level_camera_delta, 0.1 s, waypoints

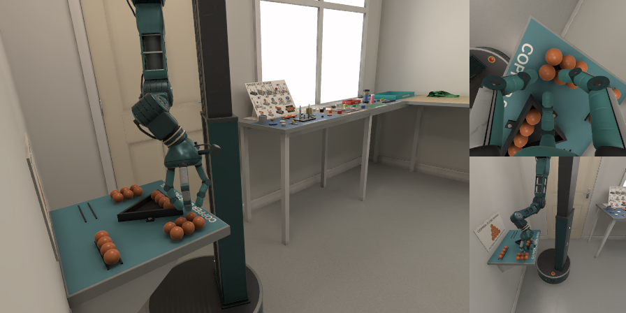R -132 306 622, 7 94 -32, -79 -14 -59, 36, tips 0 -26 152, 23 13 153, -23 13 153. Base. Camera 356, -2 29 96, 100 6 0

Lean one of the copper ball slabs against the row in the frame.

R500520496500501500499t500501499i500500500m500501500 B500500500
